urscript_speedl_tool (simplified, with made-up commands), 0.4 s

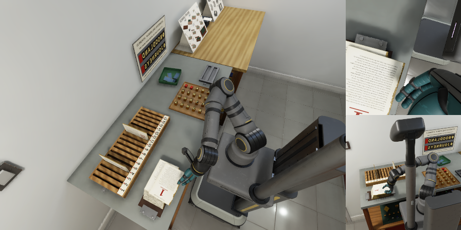R 10 758 186, -73 52 -45, 44 86 27, 22, tips 13 22 104, 18 56 105, 3 56 105. Base. Camera 887, -3 81 59, 100 4 0

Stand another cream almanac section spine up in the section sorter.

speedl(in_tool([-0.037, 0.053, 0.025, 0.00, 0.09, 0.06]), a=5)
rq_move(185)
set_thumb([0.000, 0.000, 0.000])
set_index([0.000, 0.000, 0.000])
set_middle([0.000, 0.000, 0.000])
set_base([0.000, 0.000, 0.000])
